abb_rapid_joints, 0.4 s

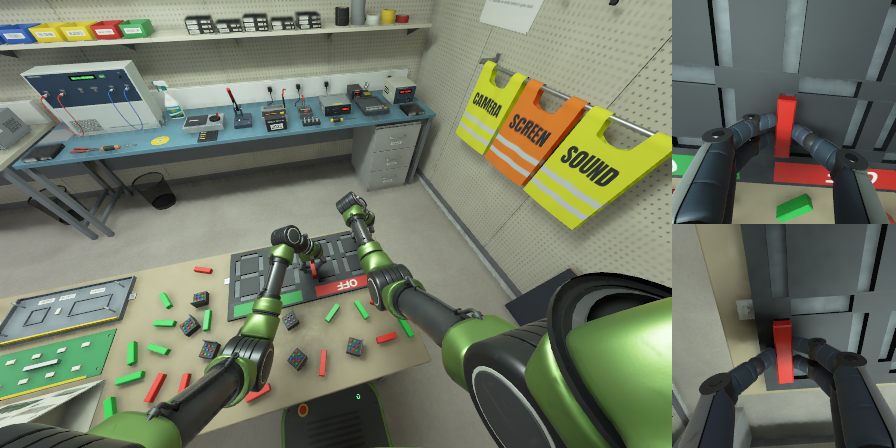R joints -5 35 56 -39 -91 -91, 676 -238 824, 0 2 -100, -9 100 2, 13, tips 0 -15 145, 12 15 146, -12 14 147. L joints -18 20 80 37 -84 113, 568 -10 824, 0 0 -100, 6 -100 0, 13, tips 0 15 145, 12 -15 146, -12 -15 146. Torso joints 624. Base. Camera 111 -15 1626, 63 -12 -76, -19 -98 0
T_ROB_R: MoveAbsJ [-4.8,35.1,56.2,-38.8,-90.7,-91.1], vmax, fine, tool0;
T_ROB_R: g_MoveTo 12.9;
T_ROB_R: Set_thumb [0.0,-15.2,144.8];
T_ROB_R: Set_index [11.5,15.3,146.2];
T_ROB_R: Set_middle [-11.5,14.4,147.0];
T_ROB_L: MoveAbsJ [-18.5,19.8,80.3,36.6,-84.1,113.1], vmax, fine, tool0;
T_ROB_L: g_MoveTo 13.1;
T_ROB_L: Set_thumb [0.0,15.4,145.0];
T_ROB_L: Set_index [11.5,-14.8,146.2];
T_ROB_L: Set_middle [-11.5,-14.8,146.1];
Set_torso [624.0];
Set_base [0.0,0.0,0.0];

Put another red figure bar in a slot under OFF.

T_ROB_R: MoveAbsJ [-4.8,35.2,53.9,-38.8,-88.6,-90.0], vmax, fine, tool0;
T_ROB_R: g_MoveTo 16.5;
T_ROB_R: Set_thumb [0.0,-17.9,145.3];
T_ROB_R: Set_index [11.5,17.4,146.3];
T_ROB_R: Set_middle [-11.5,16.4,147.0];
T_ROB_L: MoveAbsJ [-18.5,19.6,78.4,36.6,-82.1,112.4], vmax, fine, tool0;
T_ROB_L: g_MoveTo 16.6;
T_ROB_L: Set_thumb [0.0,18.0,145.4];
T_ROB_L: Set_index [11.5,-16.9,146.3];
T_ROB_L: Set_middle [-11.5,-16.8,146.2];
Set_base [0.0,-0.1,0.0];
